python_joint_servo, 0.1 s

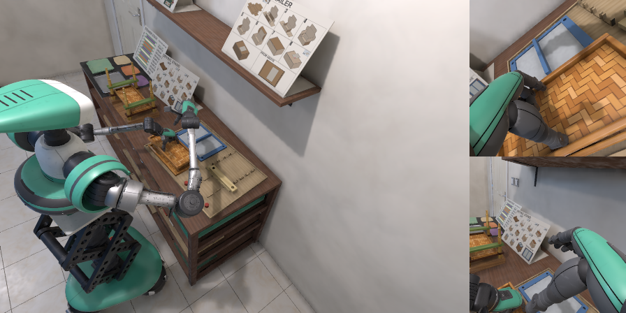R joints 64 51 -45 110 -100 47 -150, 531 -55 393, 10 64 -76, 84 36 41, 96, tips 15 -12 123, 21 106 124, 4 106 125, -13 107 122, -28 104 102. L joints 40 21 -48 95 18 -75 40, 543 46 89, -1 -2 -100, -99 14 1, 55, tips 18 -2 126, 16 -101 125, 7 -43 74, -10 -40 66, -22 -39 60. Torso joints 299. Base. Camera -162 -817 1191, 59 36 -72, 62 -78 12
right.servo_j([1.109, 0.888, -0.778, 1.928, -1.741, 0.814, -2.613])
right.gripper.move(0.096)
right.move_thumb(0.015, -0.012, 0.123)
right.move_index(0.021, 0.106, 0.124)
right.move_middle(0.004, 0.106, 0.125)
right.move_ring(-0.013, 0.107, 0.122)
right.move_little(-0.028, 0.104, 0.102)
left.servo_j([0.698, 0.368, -0.829, 1.661, 0.316, -1.313, 0.698])
left.gripper.move(0.055)
left.move_thumb(0.018, -0.002, 0.126)
left.move_index(0.016, -0.101, 0.125)
left.move_middle(0.007, -0.043, 0.074)
left.move_ring(-0.010, -0.040, 0.066)
left.move_little(-0.022, -0.039, 0.060)
torso.move(0.299)
base.move(0.000, 0.000, 0.000)

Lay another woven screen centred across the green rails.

right.servo_j([1.109, 0.886, -0.779, 1.927, -1.742, 0.814, -2.613])
left.servo_j([0.750, 0.406, -0.766, 1.730, 0.401, -1.410, 0.646])
left.gripper.move(0.096)
left.move_thumb(0.016, 0.031, 0.113)
left.move_index(0.016, -0.133, 0.107)
left.move_little(-0.021, -0.039, 0.060)
